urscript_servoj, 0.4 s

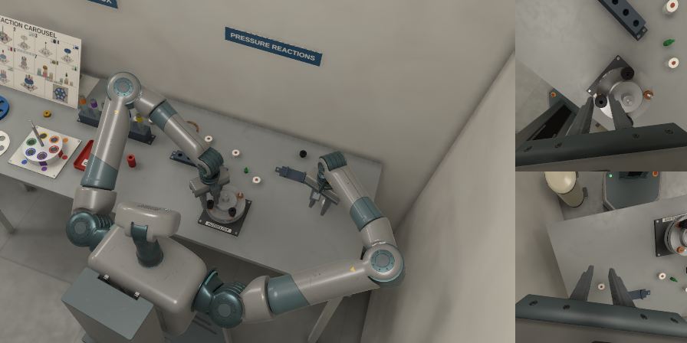R joints 131 53 -119 111 -67 86 62, 537 -323 202, 1 1 -100, 19 98 1, 36. L joints 120 18 -110 127 108 -67 158, 417 32 112, 0 1 -100, 85 -53 -1, 36. Torso joints 585. Base. Camera -333 -439 1623, 52 21 -83, 46 -89 6
servoj([2.2794, 0.9243, -2.0832, 1.9318, -1.1729, 1.4945, 1.0817]) # right
rq_move(183) # right
servoj([2.0923, 0.3180, -1.9190, 2.2160, 1.8928, -1.1608, 2.7565]) # left
rq_move(183) # left
set_torso([0.585])
set_base([0.000, 0.000, 0.0000])

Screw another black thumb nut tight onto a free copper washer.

servoj([2.0167, 0.3409, -1.8374, 2.2182, 1.8525, -1.2442, 2.0201]) # left
rq_move(239) # left
set_base([0.000, 0.000, -0.0001])
